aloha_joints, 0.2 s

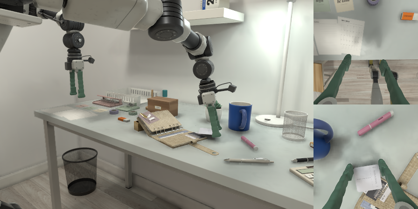R joints 110 16 -109 36 -70 -2 -5, 748 -383 32, 11 -22 -97, -88 -47 0, 72. L joints 131 35 -114 118 -71 2 -13, 480 234 137, 0 0 -100, -9 -100 0, 83. Torso joints 444. Camera -91 -869 346, 70 68 -22, 70 -71 0
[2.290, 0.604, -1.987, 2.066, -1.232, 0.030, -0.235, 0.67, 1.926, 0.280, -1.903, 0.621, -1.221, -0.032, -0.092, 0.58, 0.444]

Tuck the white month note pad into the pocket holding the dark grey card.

[2.290, 0.603, -1.987, 2.066, -1.232, 0.030, -0.234, 0.67, 1.913, 0.252, -1.877, 0.563, -1.276, -0.040, 0.016, 0.55, 0.444]
